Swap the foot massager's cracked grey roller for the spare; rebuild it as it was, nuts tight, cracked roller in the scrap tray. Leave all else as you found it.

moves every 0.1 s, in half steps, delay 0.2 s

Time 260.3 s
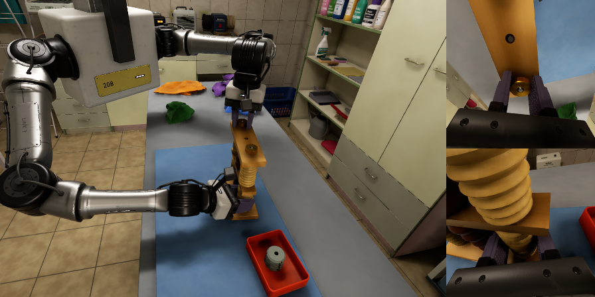C536 R524625366588531536538500408041e402602344 L518585396500600500406500534029e533552475

L502500502500608500500
L502500502500610500500
L502500500500608500500
L502500500500608500500e500496502
L500500500500610500500
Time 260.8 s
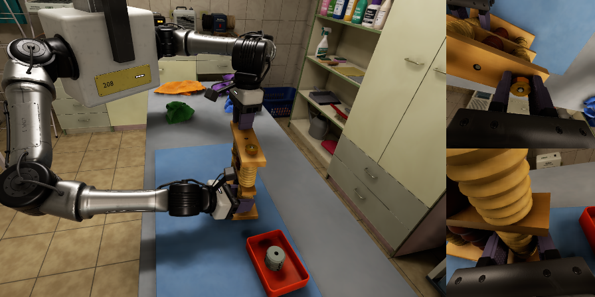C536 R524625366588531536538500408041e402601344 L518585396500600500476500597029e533552475

L502500500500608500500
L502500500500608500500
L502500500500604500500
L500500500500580500500
L500500500500554500500e500496500
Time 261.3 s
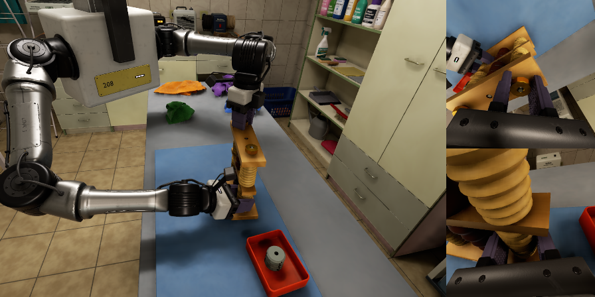C536 R524625366588531536538500408041e402601344 L518585396500600500566500575029e533553475

L502500500500540500500
L502500500500534500500
L500500500500522500500
hold
hold
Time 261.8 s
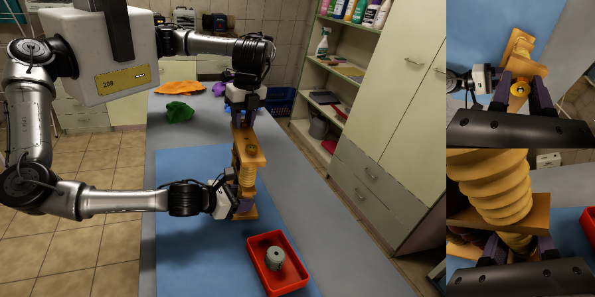C536 R524625366588531536538500408041e402601344 L518585396500600500594500533029e533553475

L500500500500518500500
L500500500500532500500
L500500500500526500500
hold
hold
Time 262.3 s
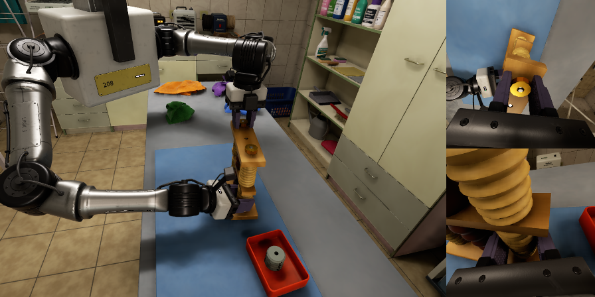C536 R523625366588531536538500408041e402602344 L518585396500600500598500521029e533553475

R500500500500500500500
hold
hold
L496500500
R504500502500500500511 L496500500500508500515
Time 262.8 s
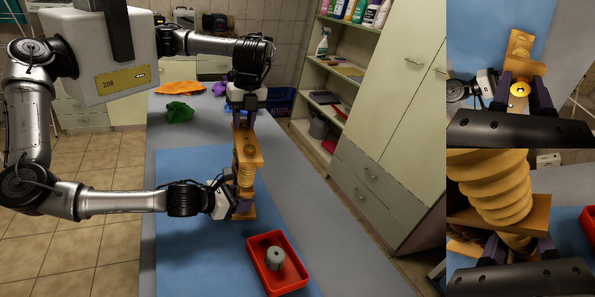C536 R523625366588531536538500408041e401602344 L518585396501600500598499518029e533553475

hold
hold
hold
hold
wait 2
R494498496 L502496500
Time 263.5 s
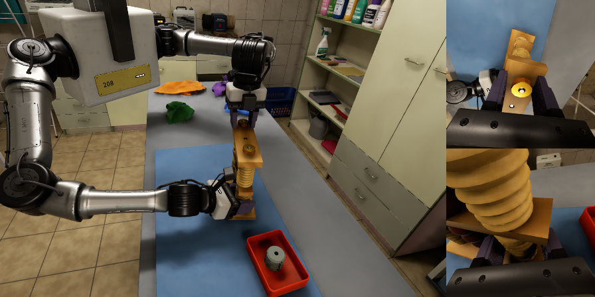C536 R523625366588530536538500408052e402602344 L518585396501600500599499515040e533553475

R485496493 L500490500
R465494484 L500480500
R446492476500500500518 L500470500500500500526
R424482471 L501462510500496500500
R408474474 L502458526500490500500e506466524
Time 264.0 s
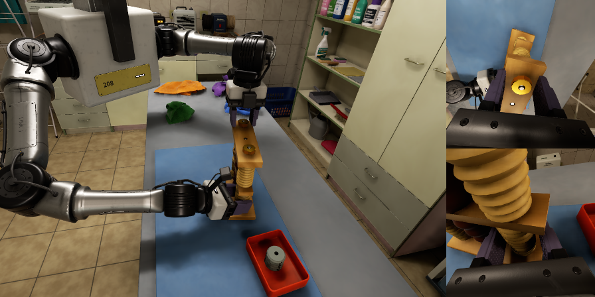C536 R521624365588531536538500408052e398601342 L518584396501600500599499514044e533552475

R400466479 L510464553500482500500e514458551
R403466485 L513476575500474502500e519468575
R423470491 L516482587500470502500
R448480496 L514484583500470500500
R476488498 L513488565500478500500
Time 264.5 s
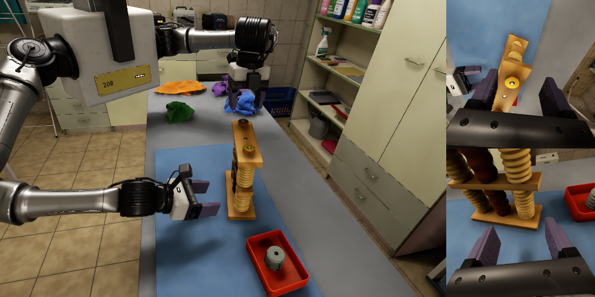C536 R497618359588531536538500407070e375595335 L520574406500600500596500526069e536545485

R492496499 L509492543502486500500
L504496522502492500500
hold
hold
hold
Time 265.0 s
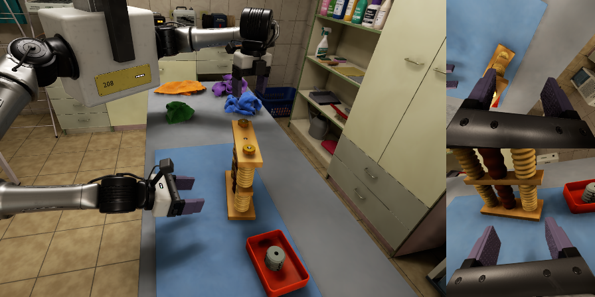C536 R490615358588531536538500408070e368592334 L522571421501600500590499543070e538544498

hold
hold
hold
hold
hold
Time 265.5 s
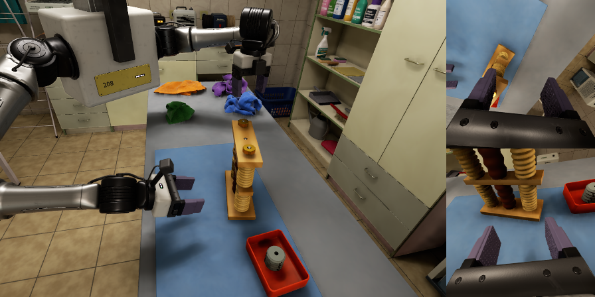C536 R490615358588531536538500408070e368593334 L522571421501600500590499543070e538544498

hold
hold
hold
hold
hold
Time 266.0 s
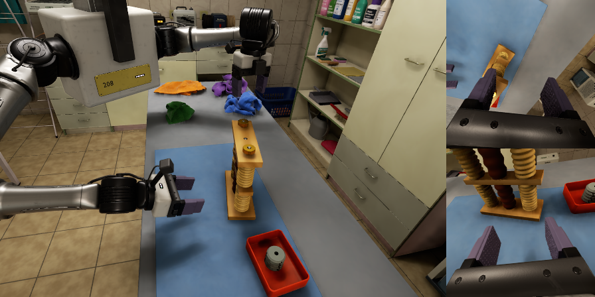C536 R490615358588531536538500408070e368593334 L522571421501600500590499543070e538544498

done
